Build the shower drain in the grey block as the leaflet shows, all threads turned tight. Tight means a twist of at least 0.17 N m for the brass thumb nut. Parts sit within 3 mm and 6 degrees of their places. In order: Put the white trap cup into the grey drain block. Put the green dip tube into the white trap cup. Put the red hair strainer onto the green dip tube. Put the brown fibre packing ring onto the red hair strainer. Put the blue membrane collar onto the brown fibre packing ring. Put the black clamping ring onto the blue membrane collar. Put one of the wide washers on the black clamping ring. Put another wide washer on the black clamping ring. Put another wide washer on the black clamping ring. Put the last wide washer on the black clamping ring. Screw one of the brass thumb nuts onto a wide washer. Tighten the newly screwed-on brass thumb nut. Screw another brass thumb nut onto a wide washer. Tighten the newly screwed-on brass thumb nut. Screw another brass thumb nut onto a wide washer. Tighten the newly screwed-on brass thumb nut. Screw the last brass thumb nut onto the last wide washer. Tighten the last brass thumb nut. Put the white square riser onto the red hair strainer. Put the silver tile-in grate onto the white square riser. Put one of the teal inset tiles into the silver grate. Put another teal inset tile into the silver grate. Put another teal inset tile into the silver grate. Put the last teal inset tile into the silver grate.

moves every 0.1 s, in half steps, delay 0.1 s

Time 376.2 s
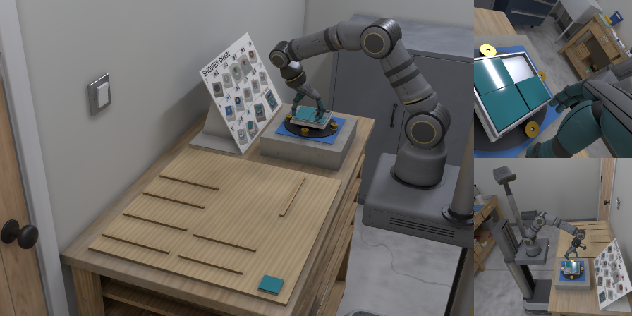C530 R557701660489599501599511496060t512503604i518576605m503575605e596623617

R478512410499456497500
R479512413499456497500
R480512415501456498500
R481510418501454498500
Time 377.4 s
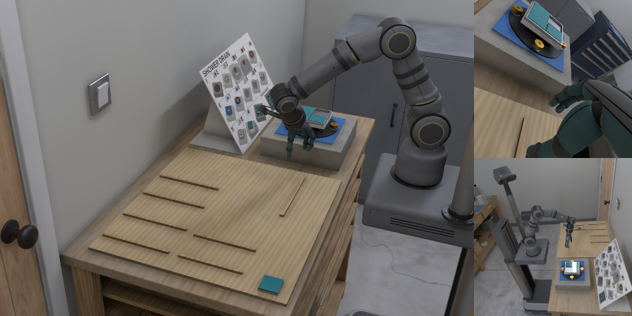C530 R547707616494600496571507570060t512503604i518576605m503575605e600618600

R482510425501456498500
R482510425501456498500
R481510427500456500500
R481510427500454500500
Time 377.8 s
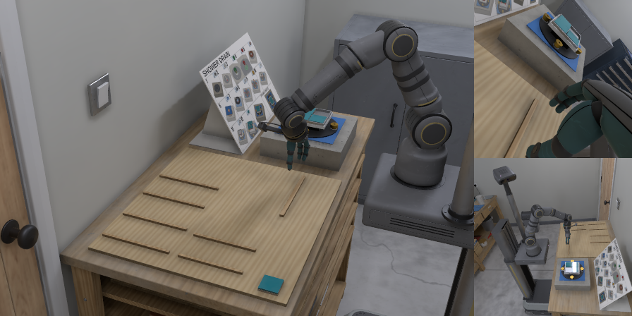C530 R544709602497600495549505587060t512503604i518576605m503575605e599618596

R483508428500454500500
R484508426503454499500
R481510427503456499500e487510484
R482510425502454501500e486512483
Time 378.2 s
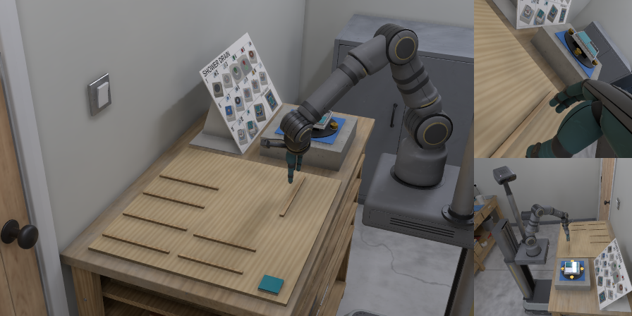C530 R542711591498600495527505596060t512503604i518576605m503575605e598619592

R482510425500454500500
R482510425500454500500
R482510425502456501500
R483510423502456501500
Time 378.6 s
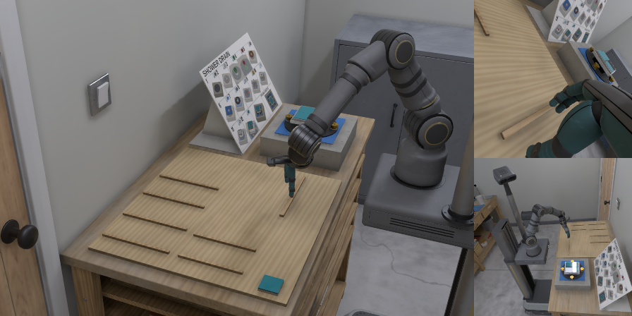C530 R538713576500600497496503600060t512503604i518576605m503575605e595621589

R481510422502454501500
R482510420502454501500
R482510420502454501500
R482510420502456501500
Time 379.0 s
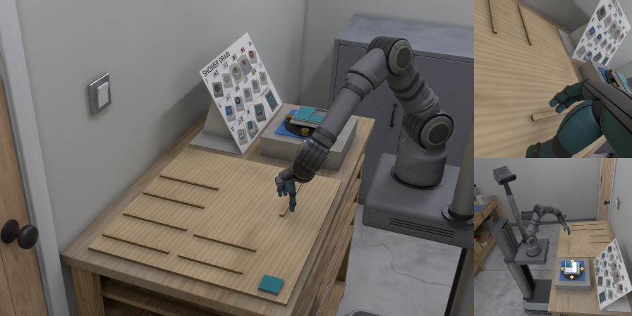C530 R535715562500600498469502595060t512503604i518576605m503575605e593624584

R481510418499454502500
R480510415499454502500
R479512413501454503500
R478512410501456503500
